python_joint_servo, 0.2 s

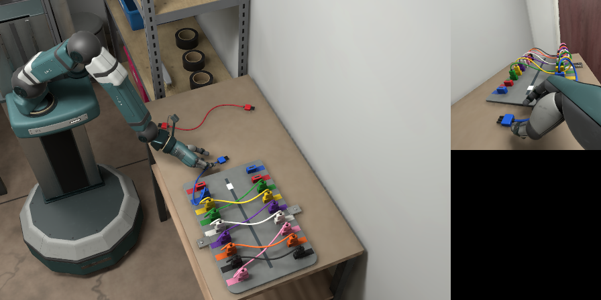R joints -48 45 114 -41 67, 458 502 39, -1 82 -57, 100 2 0, 24, tips 15 19 124, 15 74 126, 6 43 74. Torso joints 563. Base. Camera 1537 121 1434, -60 25 -76, 38 92 0
arm.servo_j([-0.842, 0.778, 1.982, -0.714, 1.170])
arm.gripper.move(0.024)
arm.move_thumb(0.015, 0.019, 0.124)
arm.move_index(0.015, 0.074, 0.126)
arm.move_middle(0.006, 0.043, 0.074)
torso.move(0.563)
base.move(0.000, 0.000, 0.000)

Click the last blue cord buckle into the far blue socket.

arm.servo_j([-0.862, 0.825, 1.929, -0.708, 1.173])
arm.move_index(0.015, 0.075, 0.126)
arm.move_middle(0.006, 0.044, 0.074)
